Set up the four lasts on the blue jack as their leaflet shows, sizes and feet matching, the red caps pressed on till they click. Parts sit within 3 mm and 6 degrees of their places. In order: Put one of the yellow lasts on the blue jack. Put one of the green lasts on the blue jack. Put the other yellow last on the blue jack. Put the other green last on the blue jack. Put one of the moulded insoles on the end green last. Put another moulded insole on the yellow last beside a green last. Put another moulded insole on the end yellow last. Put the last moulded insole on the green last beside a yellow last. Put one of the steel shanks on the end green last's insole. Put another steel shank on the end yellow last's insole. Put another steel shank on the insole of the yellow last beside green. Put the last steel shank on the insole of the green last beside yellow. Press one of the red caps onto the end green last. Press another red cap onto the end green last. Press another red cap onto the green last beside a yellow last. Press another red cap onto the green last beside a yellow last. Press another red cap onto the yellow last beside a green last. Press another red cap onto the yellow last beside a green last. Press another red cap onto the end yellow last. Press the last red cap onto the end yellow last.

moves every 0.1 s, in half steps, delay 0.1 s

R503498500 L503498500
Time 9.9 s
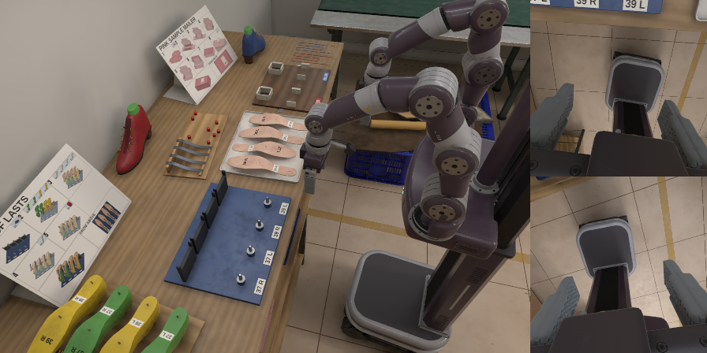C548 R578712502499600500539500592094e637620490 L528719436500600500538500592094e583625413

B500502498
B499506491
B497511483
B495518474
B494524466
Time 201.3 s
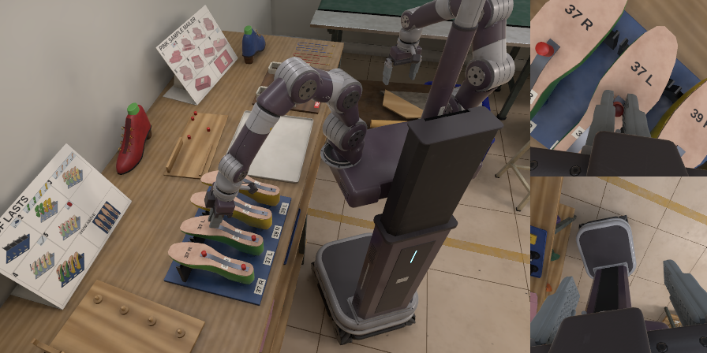C548 R614712550500600501597500525094e641621496 L452738412465593489474501597013e515635444

hold
hold
hold
hold
L503504500
L503510500
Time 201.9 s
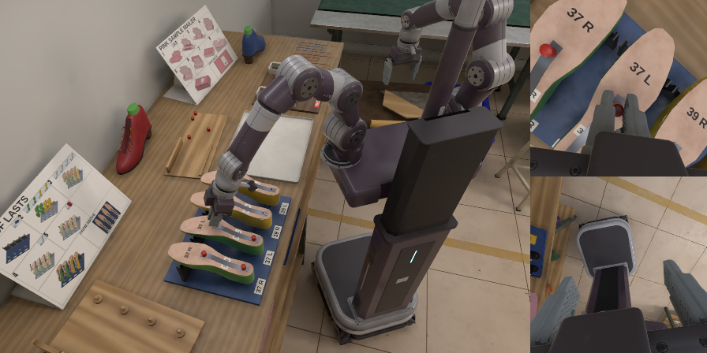C548 R614712550500600501597500525094e641621496 L452736412465593489474501597013e515634444

L503510500
L503510500
Re500502500 L502508501e489500494
L503508503
hold
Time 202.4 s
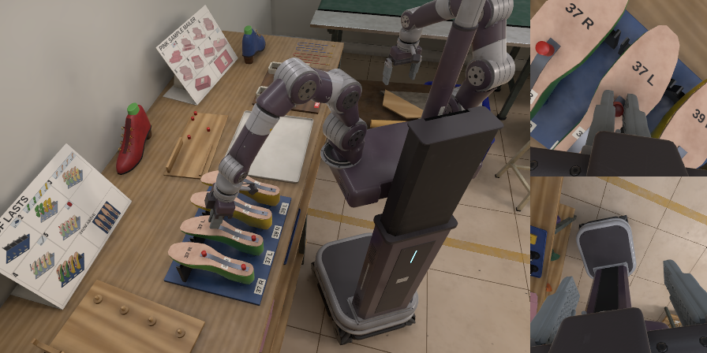C548 R614712550500600501597500525094e641621496 L452739411465593490474501597013e513635443

L500500500
hold
hold
L502504501
L502510501
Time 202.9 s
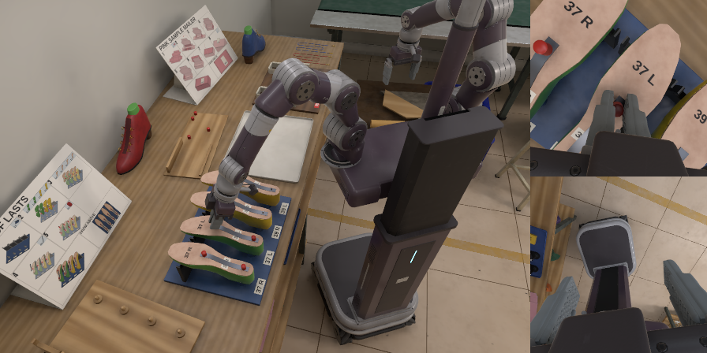C548 R614712550500600501597500525094e641621496 L453740411465593489474501597013e513635443

L502514501
L502518501
L500518500
hold
L500512500
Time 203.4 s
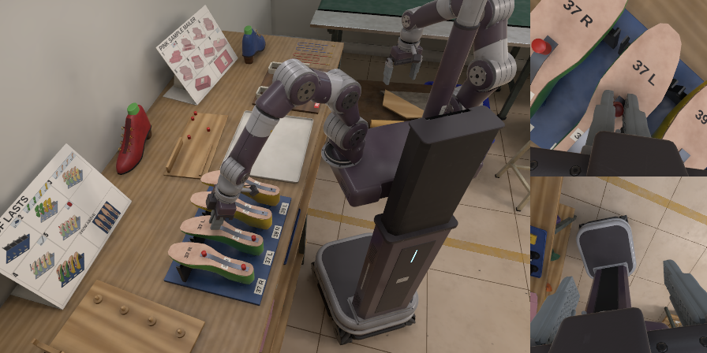C548 R615712550499600501597500525094e641621496 L453740411464593489474501597013e513636442

L500506500
L500500500
L500494500
hold
hold
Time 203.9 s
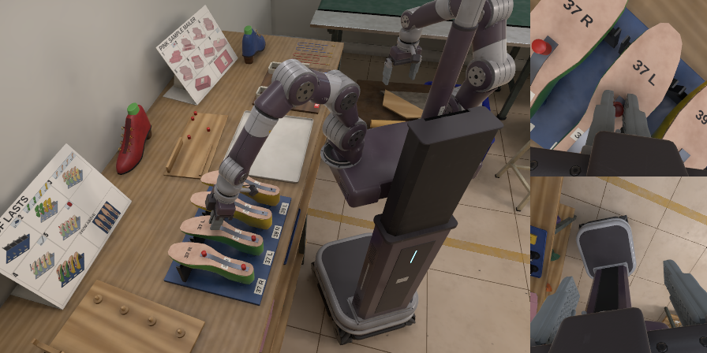C548 R614712550500600501597500525094e641621496 L453740411465593490474501597013e513635443

hold
L502496501
L502500501
hold
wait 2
L502500501500500500533
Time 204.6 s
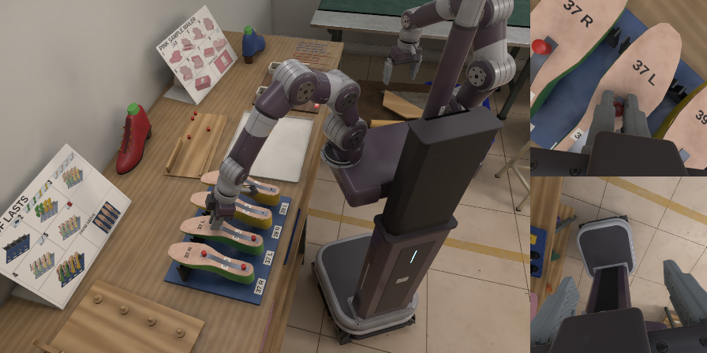C548 R614712550500600501597500525094e641621496 L453740411465593489474501597013e513635443

hold
hold
hold
L502490501
L502476504
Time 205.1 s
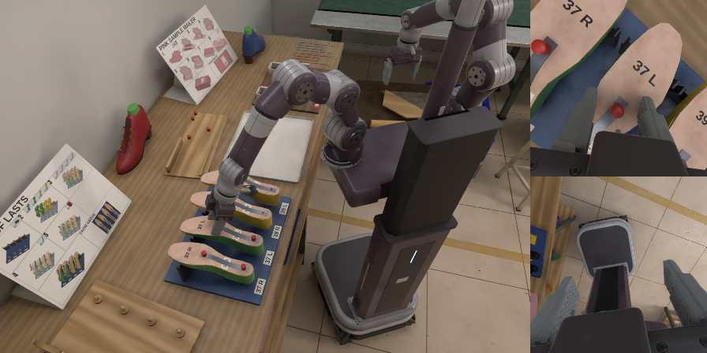C548 R614712550500600501597500525094e641621496 L452740411465593489474501597046e513635443

L499466520500504500500
L495460545500510500500
L490468576500516500500
L483488607500522500500
L481504626500526500500
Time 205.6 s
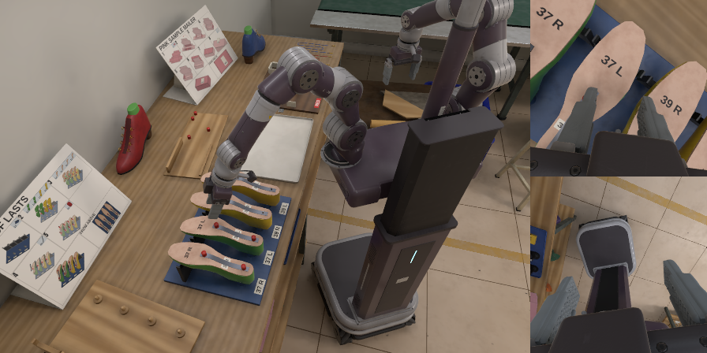C548 R614712550500600501597500525094e641621496 L450733423464593492483501598046e516631448

L480510636501528498500
L479510637503528500500
L479508637502528501500
L481508639502528501500
L481508639503530500500
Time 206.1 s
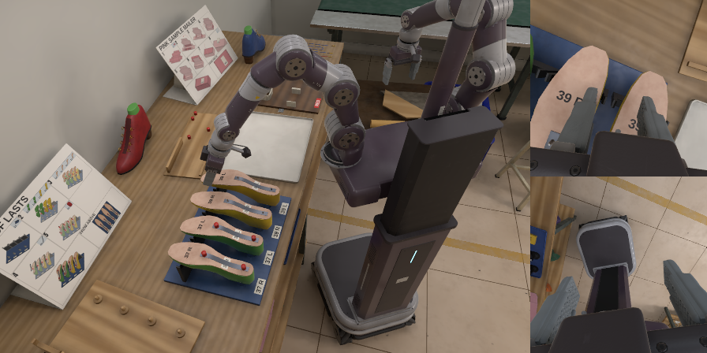C548 R614712550500600501597500525094e641621495 L443736462463593502510502599046e512631464

L479512637503530500500
L480518636503528500500
L482524634503528503500
L482532634503528503500
L483536633503528500500
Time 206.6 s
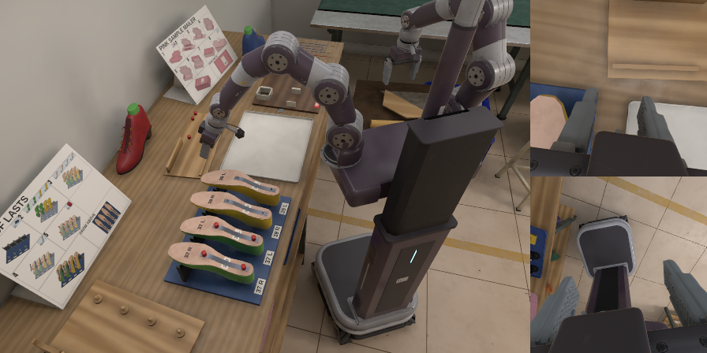C548 R614712550500600501597500525094e641621495 L437741494465593511533502594046e506635476

L483538633503528500500
L481538631502528501500
L483540630503528503500
L484540631504528501500
L485538627503526500500
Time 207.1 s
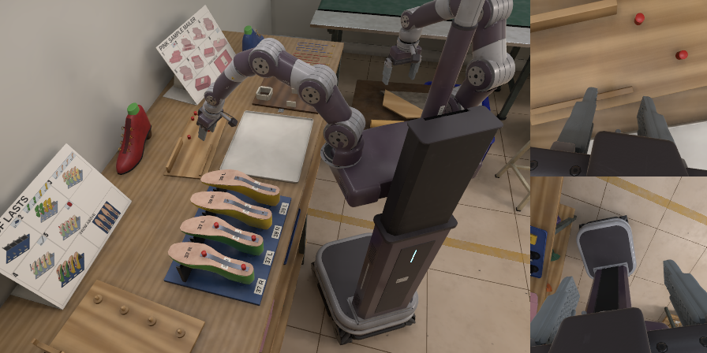C548 R614712550500600501597500525094e641621495 L432752529469593519555501583046e497649494

L485534614503524503500
L488528598503520503500
L491520575503516503500
L494514552502512501500
L499508530502508501500
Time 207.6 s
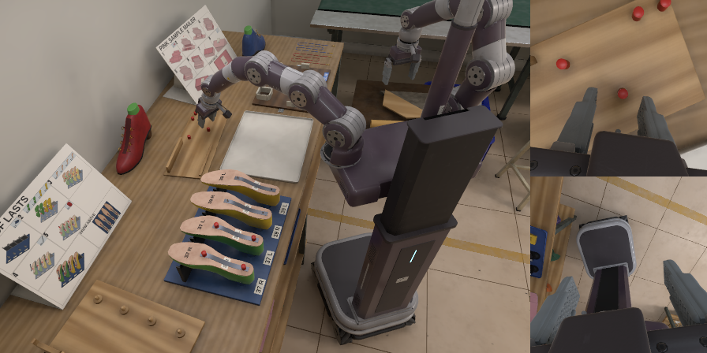C548 R614712551500600501597500525094e641621495 L427760555473593525570501572046e492667508

L500502513
hold
hold
hold
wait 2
L501496496
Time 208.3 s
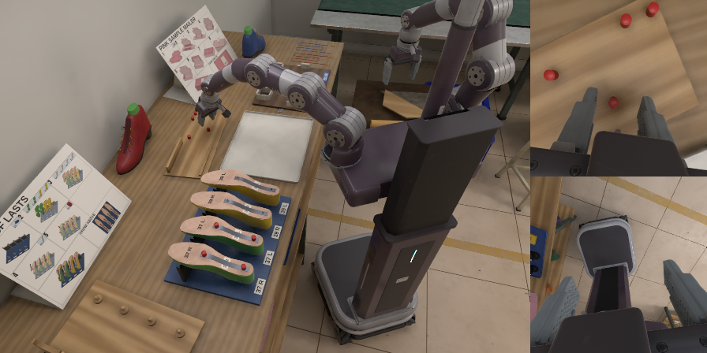C548 R614712551500600501597500525094e641621495 L427761558474593526571501570046e491671510

hold
hold
L504498498
hold
L503498500500500500481
L501506498
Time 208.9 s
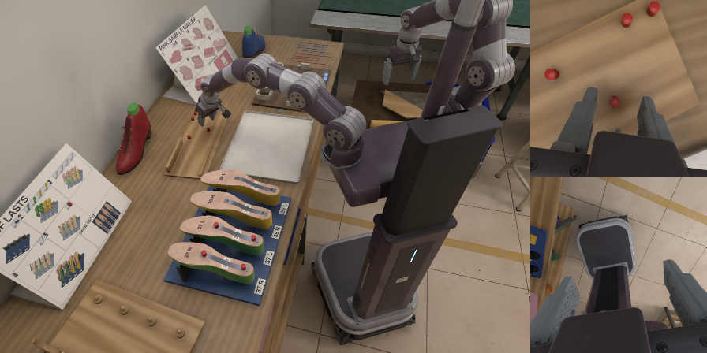C548 R614712551500600501597500525094e641621495 L427761557473593526571501570045e491671509

L501518498
L500530497
L503538497
L503534497
L501524498
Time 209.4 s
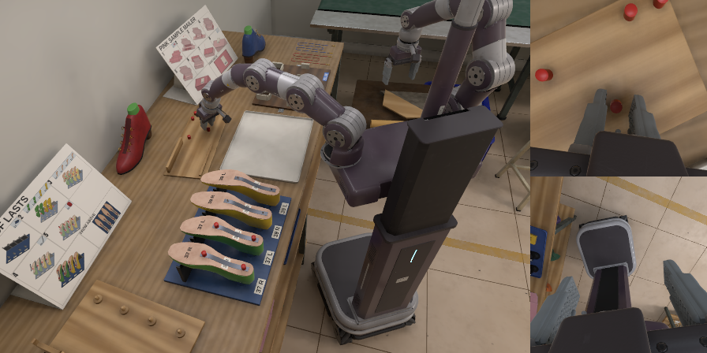C548 R614712551500600501597500525094e641621495 L427769557474593526571501570027e490675510

L501510498
hold
hold
hold
L503498500500500500473
hold
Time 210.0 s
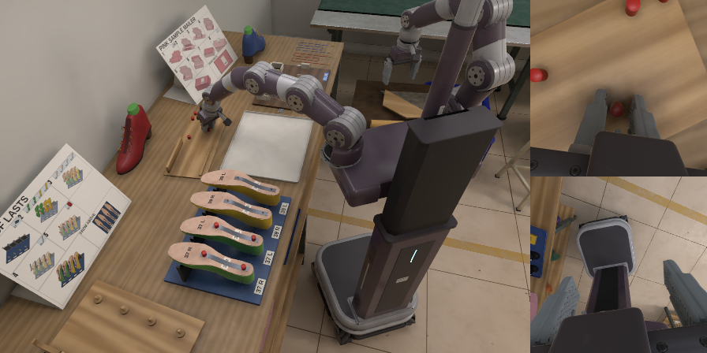C548 R614712550500600501597500525094e641621495 L427771557474593526571501570027e490678510

L501496498
hold
L501488498
L504478498
L505460494500498500500
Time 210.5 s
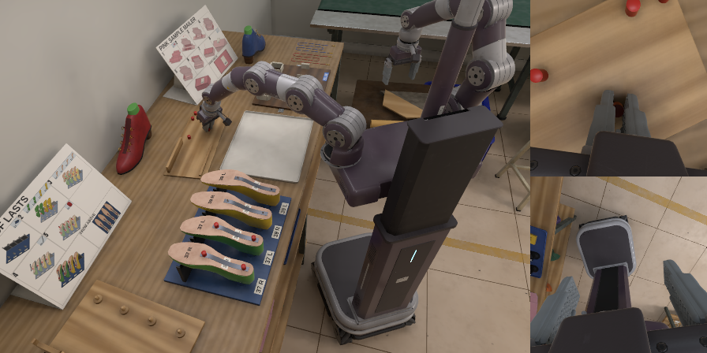C548 R614712551500600501597500525094e641621495 L426770557474593526571501570013e490676510

L508444483500492500500
L518440458498480499500
L533450424498462499500
L542460397497448500500
L546464386497444500500
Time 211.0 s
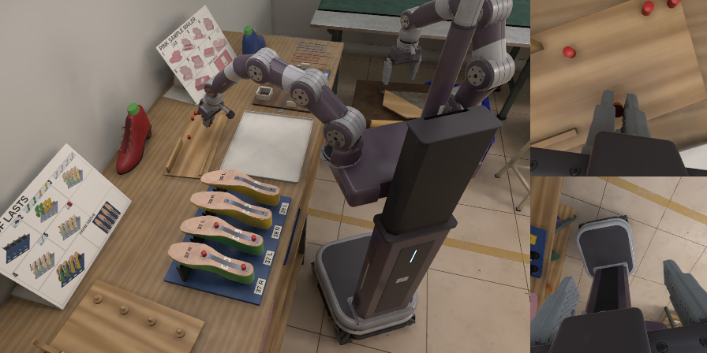C548 R614712551500600501597500525094e641621495 L431758546469593520555501583013e496657504

L549464385498442499500
L550464384498440499500
L550464384497440500500
L551464382497442500500
L551464382498442499500
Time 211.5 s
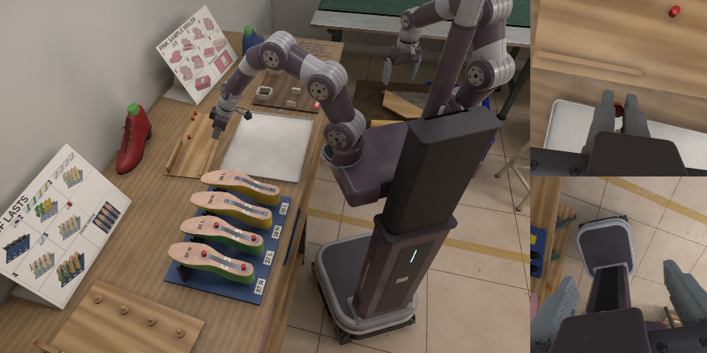C548 R614712551500600501597500525094e641621496 L445748516462593502505500600013e509642491

L551464382498440499500
L553464383498440499500
L553464383497440500500
L553464383496440499500
L556464383497440497500
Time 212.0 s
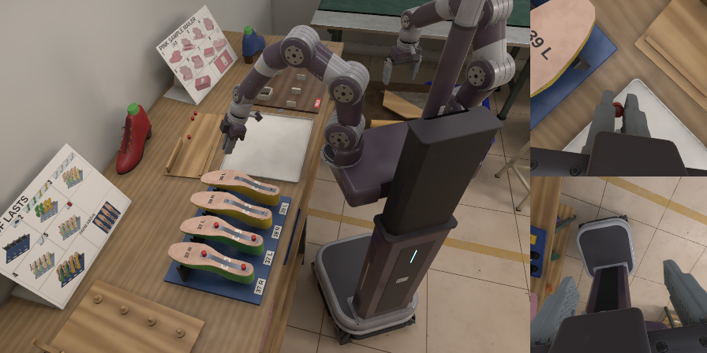C548 R614712550500600501597500525094e641621496 L459739485467593482454500589013e523632478

Re500502500 L554468385498442499500e533468462
Re501504498 L554474385498440499500e522468466
L556486386498440499500e515478469
Re500500500 L556498386496440499500e503484471
L555512387496442499500e493494471
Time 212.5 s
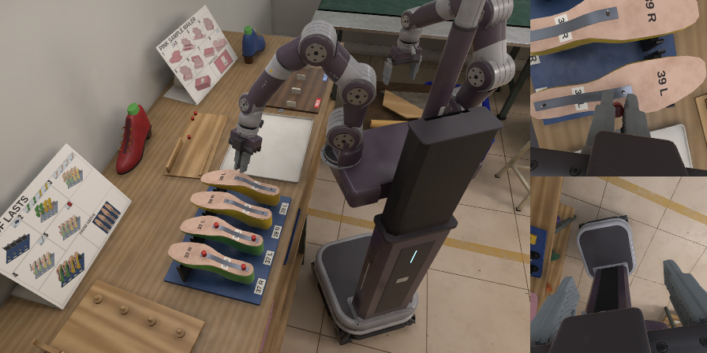C548 R614712550500600501597500525094e641621496 L474733455481593469415500552013e529625468

L554526392497444500500e487508469
Re500496500 L549530404497448500500
L542528419497456497500
L532522438498468499500
L523514459497478500500
